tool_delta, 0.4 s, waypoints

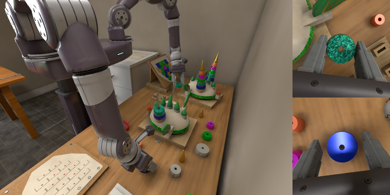R -17 460 308, 30 88 37, 78 0 -62, 68. L 205 389 813, 10 88 -46, -98 0 -21, 47. Base. Camera 1251, -1 51 86, 100 3 0

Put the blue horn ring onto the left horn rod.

R494500509499500501500 L500500500500500500490 B500500500
